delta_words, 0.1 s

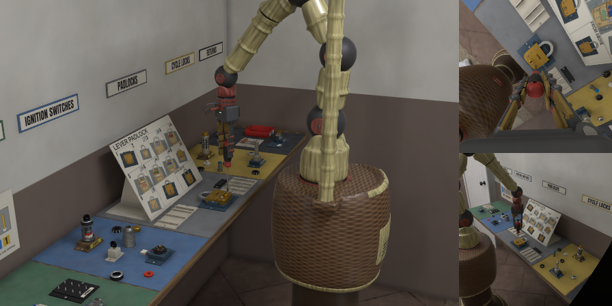R -11 691 1962, 1 100 0, -51 1 86, 31. Base. Camera 892, 0 34 94, 100 0 0

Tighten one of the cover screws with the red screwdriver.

R down 1 cw 26 close 9
